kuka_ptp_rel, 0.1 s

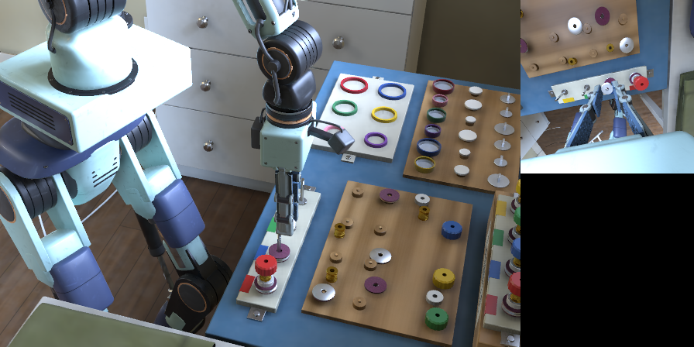R joints 5 26 8 123 -7 31 -17, 432 13 96, 1 0 -100, 41 -91 0, 24. Torso joints 373. Base. Camera 949 -699 873, -49 61 -62, 78 63 0

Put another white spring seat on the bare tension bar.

PTP_REL {A1 0.28, A2 -0.23, A3 -0.19, A4 0.54, A5 0.22, A6 -0.37, A7 0.21}
GRIP(11.9)
